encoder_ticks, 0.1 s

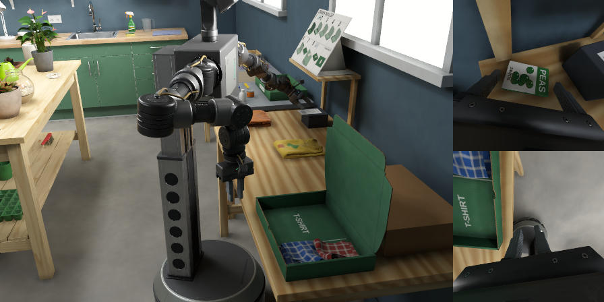R joints 83 97 -91 141 -84 -6 3, 237 -496 972, 0 0 -100, -77 -64 0, 24. L joints 32 68 -104 25 47 41 -63, 441 780 855, 77 -17 -62, -22 -98 0, 110. Torso joints 798. Base. Camera 459 -1657 1658, -19 89 -41, 98 20 -2
2991,3154,1011,3647,1094,1982,2084,24,2407,2825,862,2333,2578,2518,1331,110,798,0,0,2048

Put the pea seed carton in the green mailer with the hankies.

2991,3153,1012,3647,1093,1982,2085,24,2391,2794,925,2288,2538,2558,1301,110,798,0,0,2048
